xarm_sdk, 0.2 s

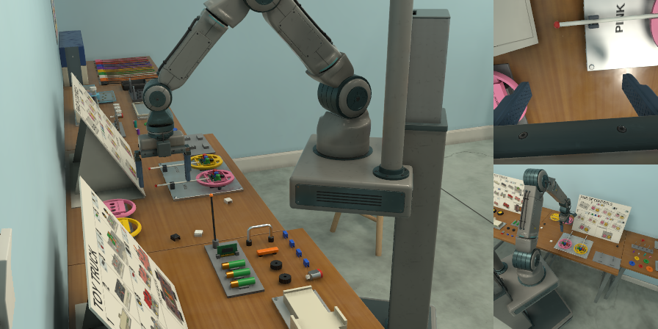R 488 258 67, 0 0 -100, -86 -51 0, 110. Base. Camera -94 1601 674, 24 -90 -37, -97 -25 -3
arm.set_servo_cartesian([488.1, 257.5, 66.5, -179.9, 0.0, -59.5])
arm.set_gripper_position(846)
base.move(0.0, 0.0, 0.0)

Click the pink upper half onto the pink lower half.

arm.set_servo_cartesian([521.7, 299.9, 66.3, -179.8, 0.4, -59.5])
arm.set_gripper_position(850)
